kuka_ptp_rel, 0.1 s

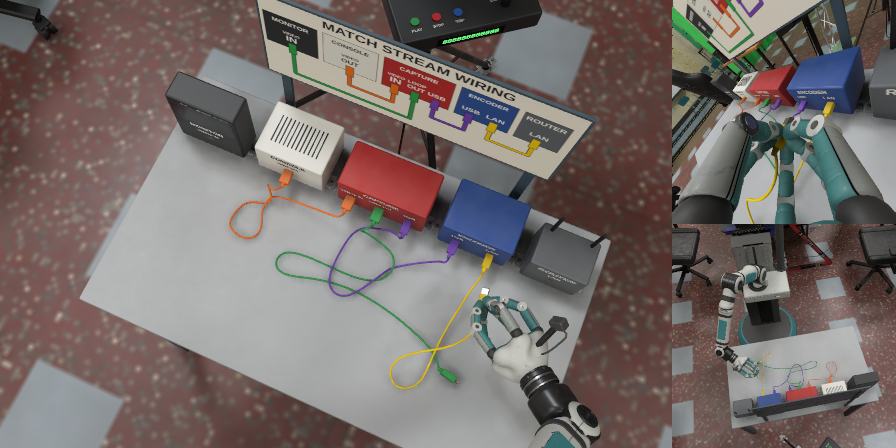R joints 28 44 95 84 67 46, 713 -87 151, 60 72 -35, -24 -25 -94, 11, tips 0 -13 143, 10 -4 141, 6 9 141, -6 15 143, -13 -9 143. Torso joints 664. Base. Camera 383 51 1403, 27 13 -95, 43 -90 0

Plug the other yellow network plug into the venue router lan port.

PTP_REL {A1 1.14, A2 3.27, A3 -3.73, A4 0.85, A5 0.80, A6 4.33}
GRIP(0.0)
